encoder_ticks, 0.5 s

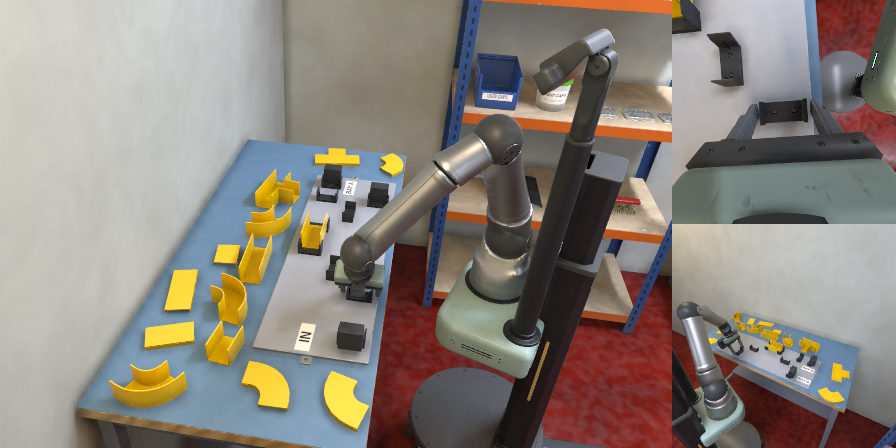R joints -83 24 -29 115 -14 62 -47, 307 283 37, 16 -46 -87, -94 -34 1, 74. Torso joints 398. Base. Camera -139 1255 980, 39 -72 -58, -87 -49 3
1099,2321,1716,3358,1892,2750,1512,74,398,0,0,2048

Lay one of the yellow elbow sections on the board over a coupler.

1158,2293,1733,3244,1909,2840,1390,70,398,0,0,2048
